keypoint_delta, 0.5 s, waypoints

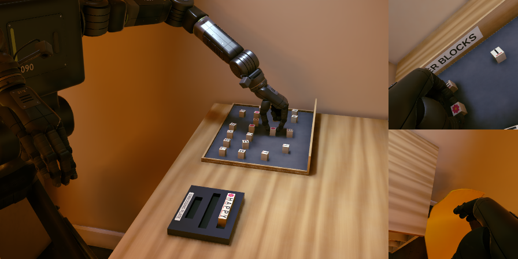R -251 374 697, 0 100 0, 81 0 -59, 96, tips 15 -12 123, 21 106 124, 4 106 125, -13 107 122, -28 104 102. L 251 588 1341, 0 100 0, -97 0 25, 7, tips 15 -30 124, 16 -62 125, 6 -43 74, -10 -40 66, -22 -39 59. Base. Camera 619, 0 41 91, 100 0 0

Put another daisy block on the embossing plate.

L495478487508501499493501503t501487497i502513496m500500497r500500497l501499498 B500500500
